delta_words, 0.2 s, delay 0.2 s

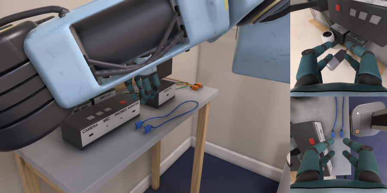R -7 286 661, 4 99 10, 71 4 -70, 20, tips 19 -18 131, 19 18 131, -19 18 131, -19 -18 131. L -189 221 659, 7 64 76, -44 70 -56, 31, tips 19 23 131, 19 -23 131, -19 -23 131, -19 23 131. Base. Camera 417, 0 40 92, 100 0 0

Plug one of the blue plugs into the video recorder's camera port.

R left 4 down 71 near 17 tipaway 1 ccw 4 tipright 3 open 1t500500500i500501500m500501500r500499500 L open 1t500499500i500500500m500500500r500500500 B500500500
